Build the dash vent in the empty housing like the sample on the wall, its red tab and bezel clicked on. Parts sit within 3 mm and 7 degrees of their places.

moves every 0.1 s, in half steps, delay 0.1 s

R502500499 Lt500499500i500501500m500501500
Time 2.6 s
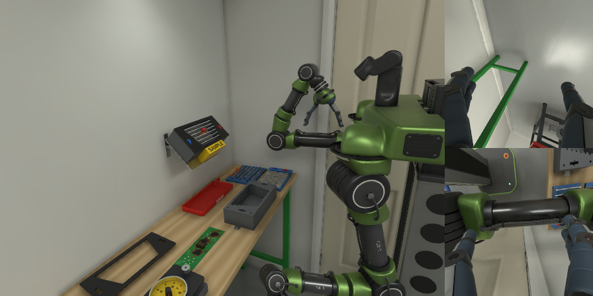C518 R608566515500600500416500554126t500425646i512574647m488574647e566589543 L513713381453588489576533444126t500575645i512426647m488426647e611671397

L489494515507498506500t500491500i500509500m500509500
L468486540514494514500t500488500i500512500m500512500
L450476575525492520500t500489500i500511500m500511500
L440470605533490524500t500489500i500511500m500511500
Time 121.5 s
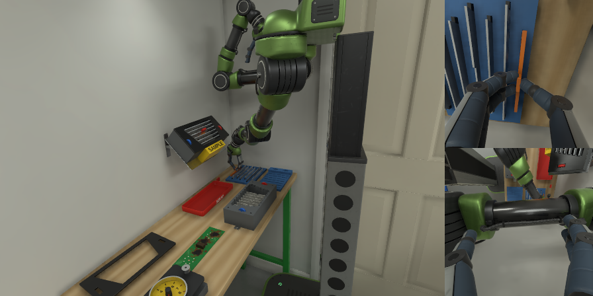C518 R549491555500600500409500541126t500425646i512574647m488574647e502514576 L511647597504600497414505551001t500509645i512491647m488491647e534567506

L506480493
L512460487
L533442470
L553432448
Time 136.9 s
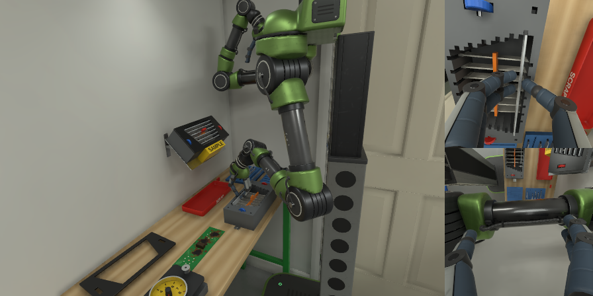C518 R548491555500600500409500541126t500425646i512574647m488574647e503514577 L509635492497600502414496551008t500513645i512488647m488489646e553594401

hold
L505482509
L507466523499500498500
L506466560499500496500
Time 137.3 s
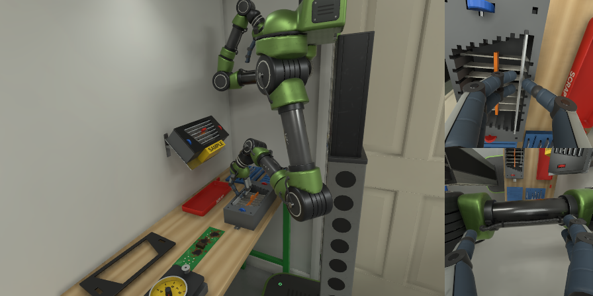C518 R548491555500600500409500541126t500425646i512574647m488574647e503514577 L510632493497600502414496551008t500513645i512488647m488489646e552594402

L503482597495500493500
L501498630494500490500
L499504648493500488500
L500510656494500490500
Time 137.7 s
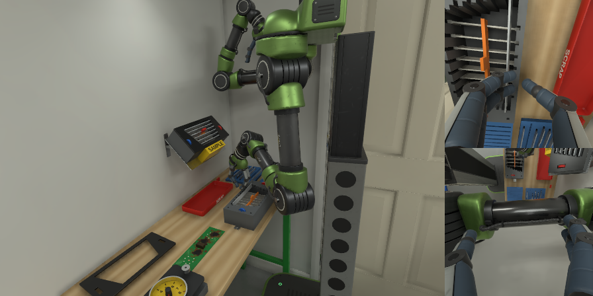C518 R548491555500600500409500541126t500425646i512574647m488574647e502514576 L510631512502600498414503551008t500513645i512488647m488489646e545600424

L502514656497500493500
L504518655499500496500
L503520653
L503522653
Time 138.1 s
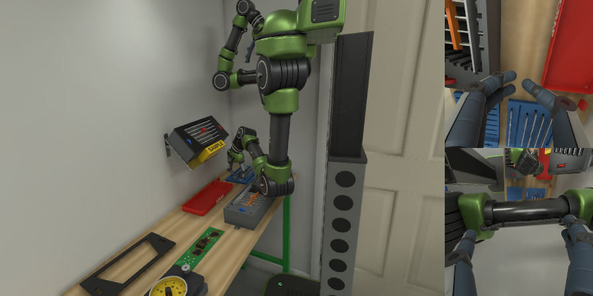C518 R548491555500600500409500541126t500425646i512574647m488574647e502514576 L510634539505600496414507551008t500513645i512488647m488489646e539599450

L501522654
L503524653
L501522652
L502522643
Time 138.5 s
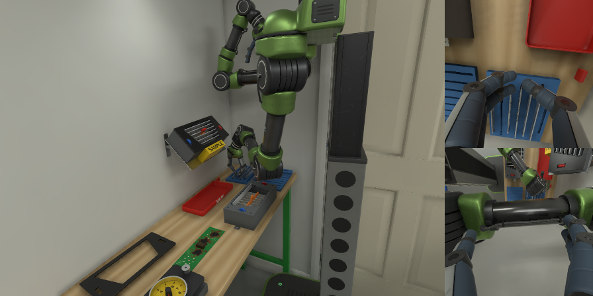C518 R548491555500600500409500541126t500425646i512574647m488574647e502514576 L511638565506600495414507551008t500513645i512488647m488489646e536592474

L502522632
L504528604
L505532573
L504526537
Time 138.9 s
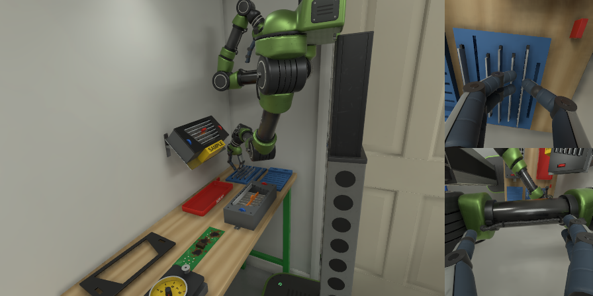C518 R549491555500600500409500541126t500425646i512574647m488574647e502514576 L511643585506600495414507551008t500513645i512488647m488489646e535580493

hold
hold
hold
hold
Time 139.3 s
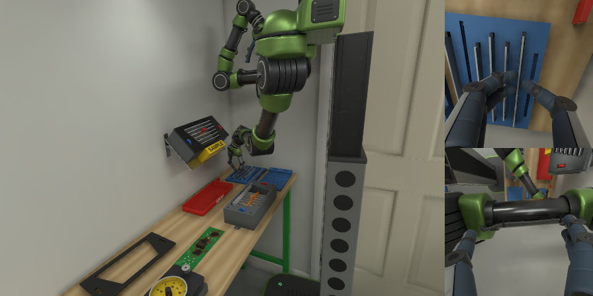C518 R549491555500600500409500541126t500425646i512574647m488574647e502514576 L512644587505600496414507551008t500513645i512488647m488489646e535578495

hold
hold
hold
L500498496
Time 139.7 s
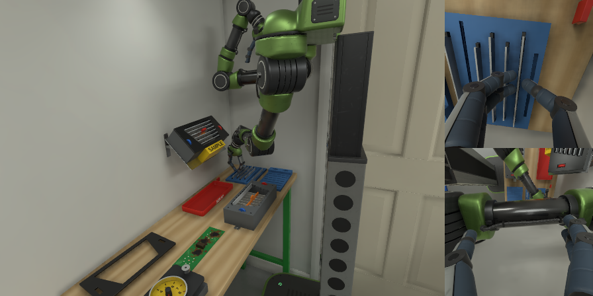C518 R549491555500600500409500541126t500425646i512574647m488574647e502514576 L512645587505600496414507551008t500513645i512488647m488489646e535578495

hold
hold
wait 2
L501508497
L501516497
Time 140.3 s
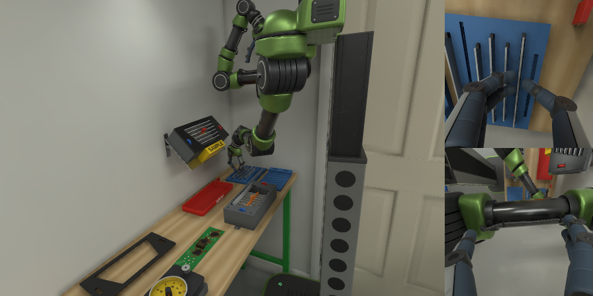C518 R549491555500600500409500541126t500425646i512574647m488574647e502514576 L512645587505600496414507551008t500513645i512488647m488489646e535579495

L501522497
L501522497t500497501i500504500m500503501
L501516497t500496501i500505500m500504501
L501512497t500496500i500505500m500504500
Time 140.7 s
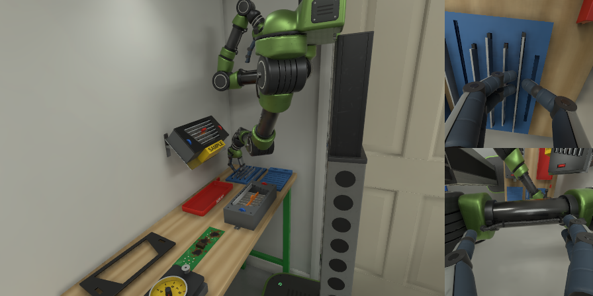C518 R549491555500600500409500541126t500425646i512574647m488574647e502514576 L512648587505600496414507551006t500512645i512489647m488489647e535578495

Lt500494500i500505500m500506500
Lt500496499i500503499m500503499
Lt500491496i500507497m500507497
Lt500486492i500512494m500512494
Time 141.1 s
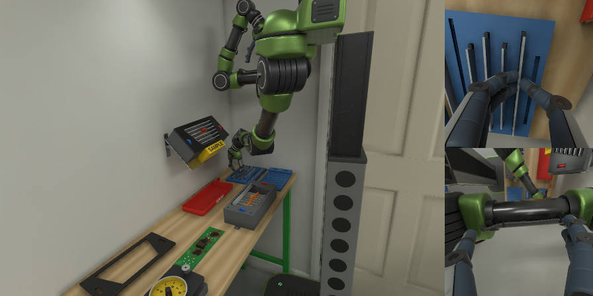C518 R549491555500600500409500541126t500425646i512574647m488574647e502514576 L512649587505600496414506551000t500509646i512492647m488492647e535578495

Lt500485492i500512494m500513494
L501496497i500513494m500513494
L500478496
L498456490
